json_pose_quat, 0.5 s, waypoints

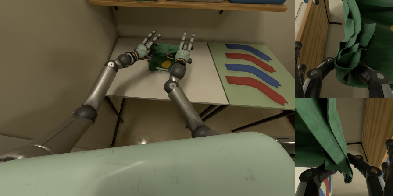R 697 -309 975, 89 -45 -1, 1 0 100, 0, tips 0 -11 145, 23 78 145, 0 8 148, -23 78 145. L 734 -129 972, 52 -85 -1, 0 1 -100, 1, tips 0 12 145, 23 -78 145, 0 -7 148, -23 -78 145. Base. Head -6 59. Camera 123 -8 1363, 51 -6 -86, -11 -99 0
{"right": {"position": [0.697, -0.309, 0.975], "rotation": [0.599, 0.604, 0.373, 0.371], "gripper": 0.000, "thumb": [0.000, -0.011, 0.145], "index": [0.023, 0.078, 0.145], "middle": [0.000, 0.008, 0.148], "ring": [-0.023, 0.078, 0.145]}, "left": {"position": [0.734, -0.129, 0.972], "rotation": [0.193, -0.190, 0.684, -0.677], "gripper": 0.001, "thumb": [0.000, 0.012, 0.145], "index": [0.023, -0.078, 0.145], "middle": [0.000, -0.007, 0.148], "ring": [-0.023, -0.078, 0.145]}, "base": [0.000, 0.000, 0.000], "head": [-0.110, 1.026]}

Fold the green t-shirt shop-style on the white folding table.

{"right": {"position": [0.663, -0.302, 0.941], "rotation": [0.597, 0.601, 0.376, 0.375], "thumb": [0.000, 0.023, 0.123], "index": [0.023, 0.078, 0.146], "middle": [0.000, -0.041, 0.107]}, "left": {"position": [0.700, -0.122, 0.938], "rotation": [0.193, -0.197, 0.684, -0.676], "gripper": 0.000, "thumb": [0.000, -0.022, 0.123], "middle": [0.000, 0.042, 0.106]}}
